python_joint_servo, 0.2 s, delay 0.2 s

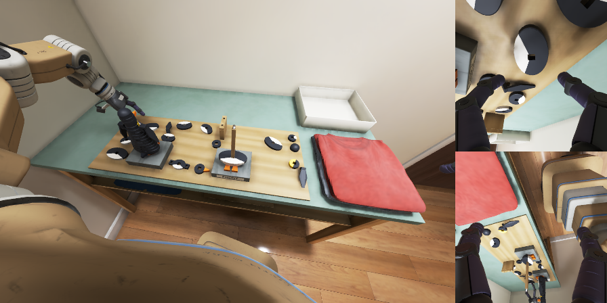R joints 146 59 -113 118 -84 40 -20, 322 -318 1041, 5 26 -97, -98 18 0, 126, tips 0 -74 146, 0 74 147. L joints 104 57 -128 44 -58 44 -49, 464 563 850, 27 -29 -92, 73 68 0, 73, tips 0 45 146, 0 -45 146. Torso joints 434. Base. Head 20 52. Camera 98 26 1296, 58 21 -79, 34 -94 0
right.servo_j([2.549, 1.038, -1.976, 2.065, -1.464, 0.695, -0.342])
right.gripper.move(0.126)
right.move_thumb(0.000, -0.074, 0.146)
right.move_index(0.000, 0.074, 0.147)
left.servo_j([1.819, 0.995, -2.235, 0.764, -1.009, 0.760, -0.862])
left.gripper.move(0.073)
left.move_thumb(0.000, 0.045, 0.146)
left.move_index(0.000, -0.045, 0.146)
torso.move(0.434)
base.move(0.000, 0.000, 0.000)
head.move(0.351, 0.907)

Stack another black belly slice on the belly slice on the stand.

right.servo_j([2.550, 1.038, -1.975, 2.066, -1.464, 0.696, -0.340])
left.servo_j([1.790, 0.990, -2.228, 0.752, -0.986, 0.765, -0.856])
base.move(0.000, 0.000, -0.001)
head.move(0.348, 0.907)
